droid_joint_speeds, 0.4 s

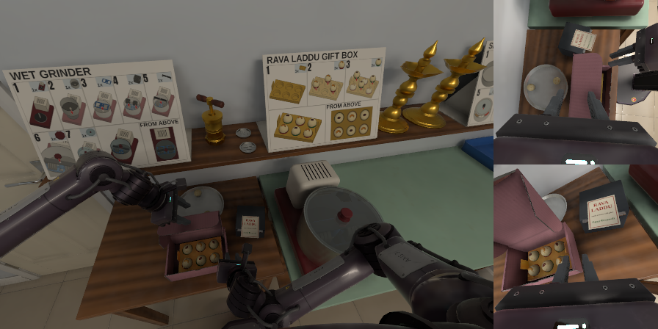R joints 40 25 -117 105 56 -70 74, 368 3 907, 68 11 -73, -12 -96 -26, 24. L joints 56 52 -62 109 -74 -11 47, 472 132 1054, 14 -37 -92, -99 -3 -14, 46. Torso joints 889. Base. Head -9 46. Camera 139 -12 1601, 68 -10 -72, -15 -99 0

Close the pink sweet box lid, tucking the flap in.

[-0.37, 0.37, 0.39, 0.04, -0.24, 0.68, 0.84, 0.78, 0.00, -0.02, -0.01, -0.04, 0.00, 0.00, -0.01, 0.58, 0.002, 0.000, 0.000, 0.000, 0.00, 0.00]
